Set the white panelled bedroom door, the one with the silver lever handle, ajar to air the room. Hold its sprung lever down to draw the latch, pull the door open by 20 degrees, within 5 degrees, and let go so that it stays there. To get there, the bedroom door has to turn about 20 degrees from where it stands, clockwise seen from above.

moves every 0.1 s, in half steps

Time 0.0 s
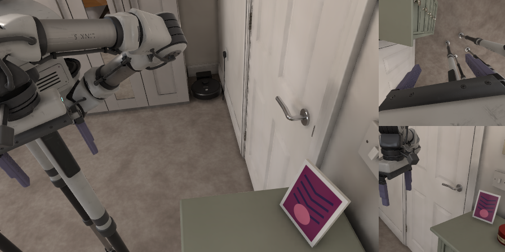C542 R435590328507600498413505450110e479565397

R500500500500500500486
R510502509501500498500
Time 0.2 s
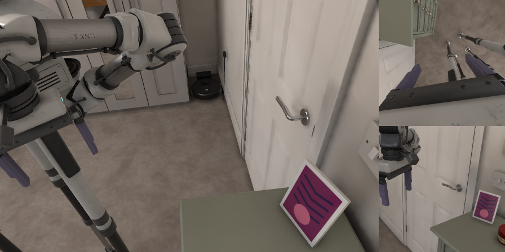C542 R435590328507600498413505450108e479565397

R525506522501502496472
R547510544502504494500
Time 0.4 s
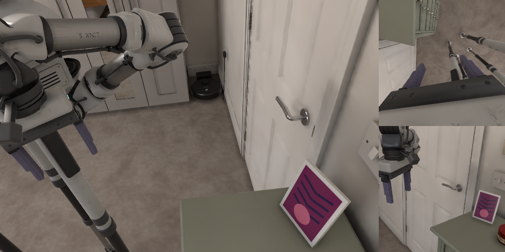C542 R438591331509600499413507451082e480566399

R570514564503506490482
R585518576504508489500e514524596
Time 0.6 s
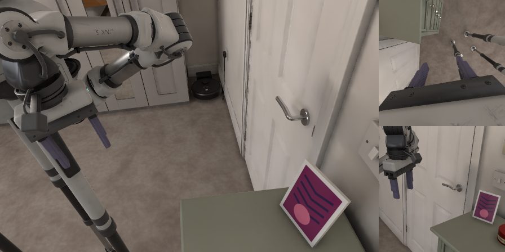C542 R444592336511599499413509452068e482569406

R590520580505508489486e501512613
R590518582506508487500e483498622
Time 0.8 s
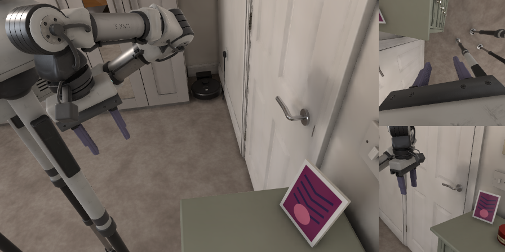C542 R453594344515599500412513455054e482570418

R588518581506508487486e476500620
R588520580504508487500e461494620
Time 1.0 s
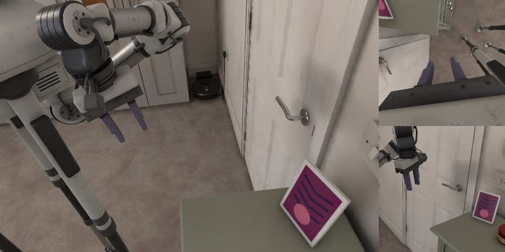C542 R464596354520598502411519459041e480570430

R590520580504506487500e462506610
R590520580506506487500e456506602
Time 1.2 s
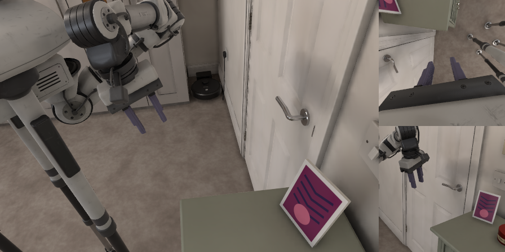C542 R473598363525597503411524461040e475571442

R588520580505508489500e459516592
R588522580506508487500e450508587
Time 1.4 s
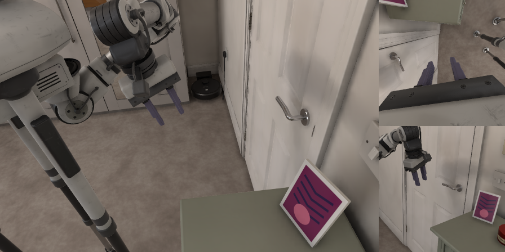C542 R482600371528596504411527464040e471572451

R589522578504508487500e452516580
R589522578504508487500
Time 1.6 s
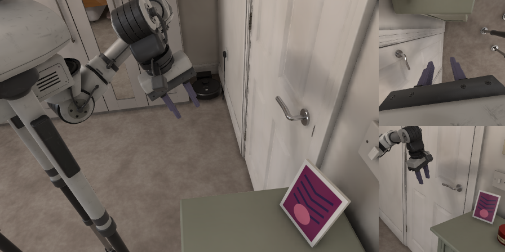C542 R489602377532595504411531466040e466573460

R589522578504508489500
R591524578506508487500e462526555
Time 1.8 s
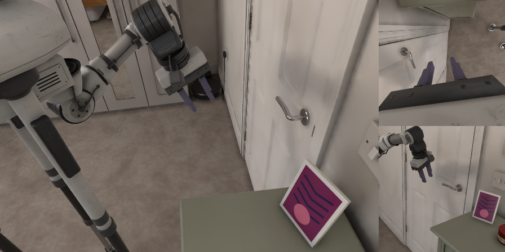C542 R500605386536593504412536470040e463578466

R590524576506506487500e455512551
R590524576504506487500
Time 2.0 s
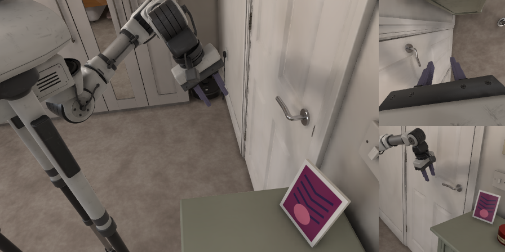C542 R509608394540591506413540473040e459579471

R590526576504508487500
R592530574504508487500
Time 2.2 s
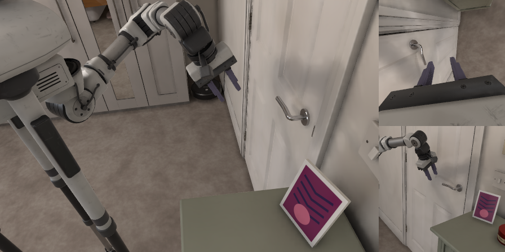C542 R519610402545589506414545476040e456583476

R591530572504508487500
R590534569506508487500
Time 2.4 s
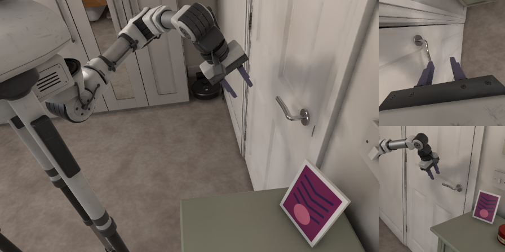C542 R526613408548588505415548478040e454587479

R590538568506508487500
R586540562504506489500e498544514
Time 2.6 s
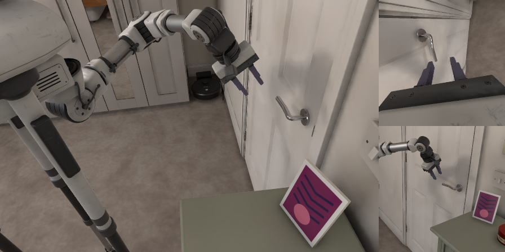C542 R537618417552585506417552482040e453590481

R576540551503506490500
R561538533503504490500
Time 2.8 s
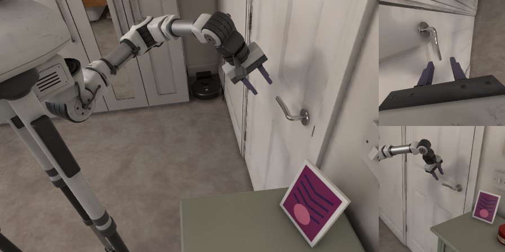C542 R544622422555583506418555485040e453595482

R541530517502504492500
R522518505
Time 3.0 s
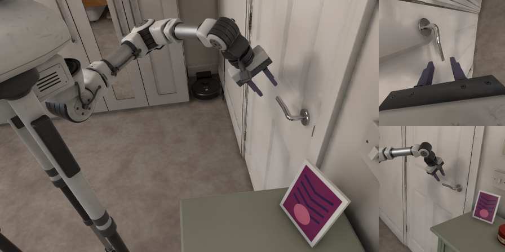C542 R548624423557582506419557486040e453597482

hold
R503502499
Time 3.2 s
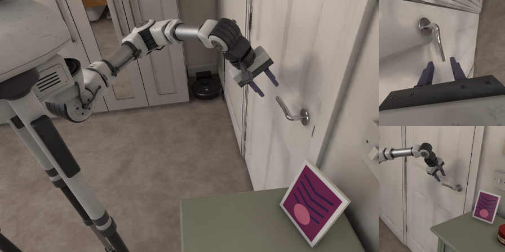C542 R548625423557582506419557486040e453598482

hold
hold
R508510500
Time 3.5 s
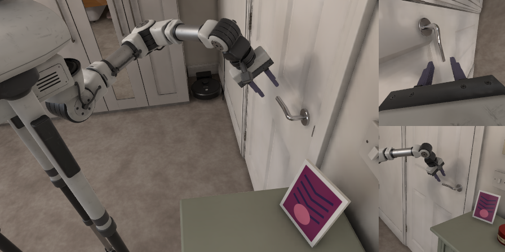C542 R548625423557582506419557486040e453598482

R520526504
R536548507
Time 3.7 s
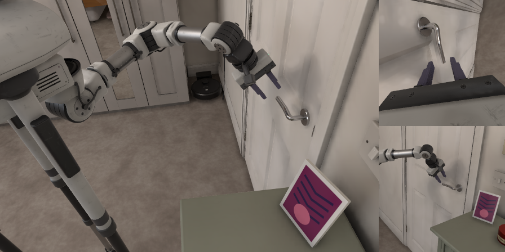C542 R551628424557582505419557486040e454599482

R546562508
R548566506
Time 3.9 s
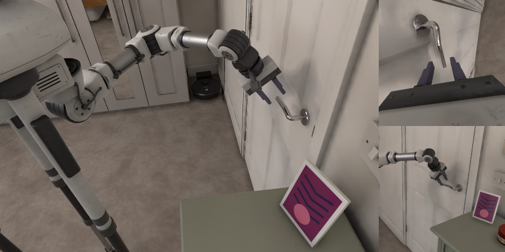C542 R556635425557582505419557486040e456602481

R544560505
R534548504
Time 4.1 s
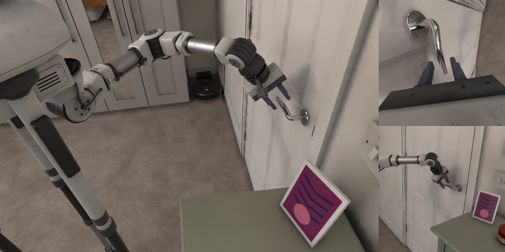C542 R560641425557582505419557486040e458605479

R524534503
R512518502
